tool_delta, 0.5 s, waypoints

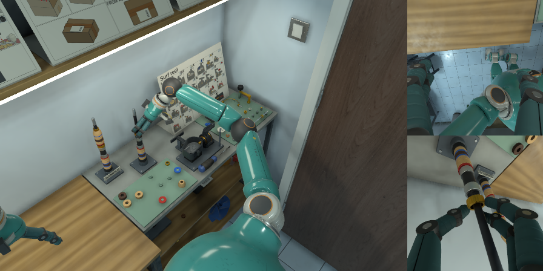R -249 859 909, -61 78 -12, -10 -23 -97, 16, tips 0 -17 145, 12 22 146, -12 11 144. L -376 662 297, 0 100 0, 77 0 64, 126, tips 0 75 145, 12 -74 147, -12 -74 147. Base. Camera 1058, 1 70 72, 100 -1 0

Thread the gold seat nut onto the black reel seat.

R505498505500500500485t500508498i500487496m500501501
